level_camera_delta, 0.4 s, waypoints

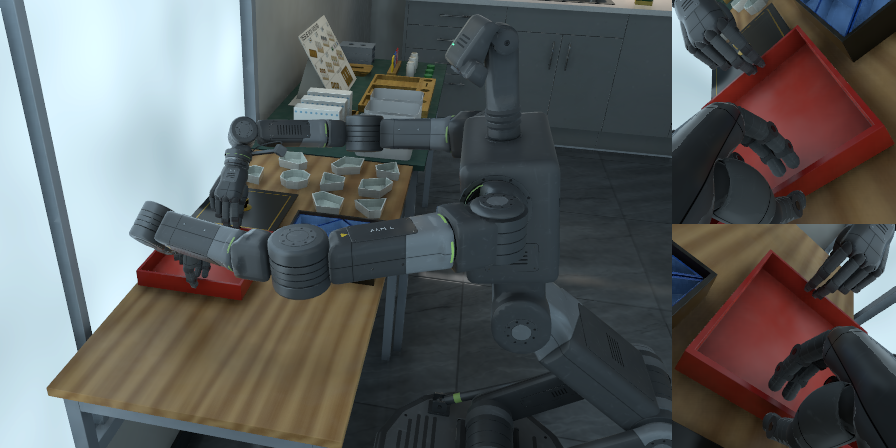R -222 747 1327, -1 100 -9, -21 -9 -97, 18, tips 15 31 125, 24 64 125, 6 64 125, -10 41 66, -21 39 60. L -270 746 1102, 2 100 8, -21 9 -97, 19, tips 15 -29 124, 24 -63 126, 6 -63 125, -10 -41 66, -21 -40 59. Base. Camera 797, 1 49 87, 100 -2 0

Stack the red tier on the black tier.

R500512500500500500484t500509500i500492500m500492500r500500500l500500500 L501513501500500500485t500493500i500510500m500509500r500500499l499500500 B500500500
